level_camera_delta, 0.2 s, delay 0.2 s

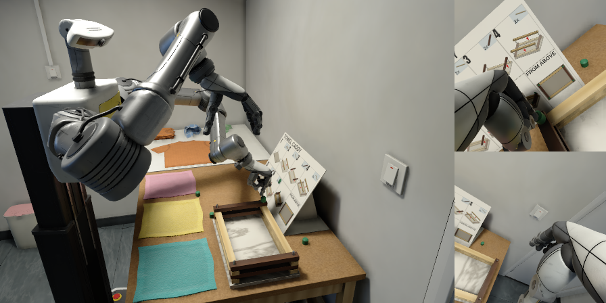R 3 256 751, 0 100 0, 100 0 4, 104, tips 9 -10 133, 25 112 135, 7 113 135, -11 113 131. L 121 650 1100, 0 100 0, -99 0 -13, 0, tips 22 -48 87, 19 -51 134, 6 -47 80, -11 -44 71. Base. Camera 771, -1 39 92, 100 2 0

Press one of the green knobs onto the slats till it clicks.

R500500500 L500507500t500499500i500499500m500500500r500500500
